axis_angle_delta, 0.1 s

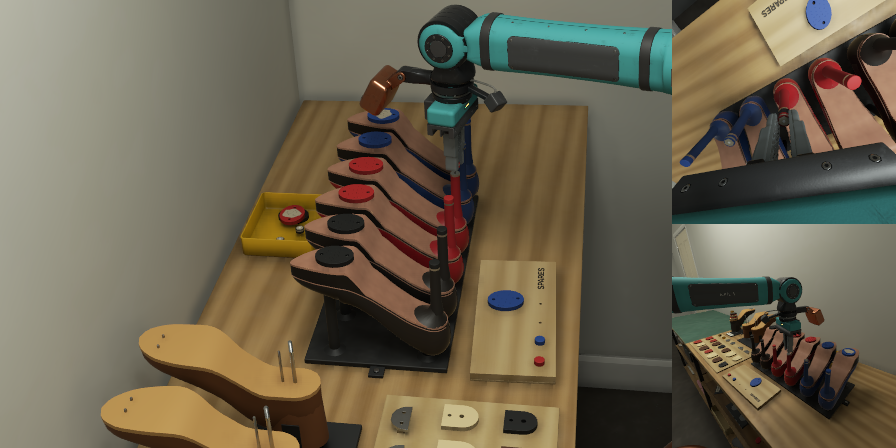R 637 -112 211, 0 0 -100, 13 99 0, 14. Base. Camera 216 1468 1174, 32 -77 -55, -94 -33 -8

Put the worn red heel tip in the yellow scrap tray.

position: 0.0 0.0 1.7; rotation: -0.69 -0.72 0.07 0.1; gripper: 0.0
base: 0.0 0.0 0.0
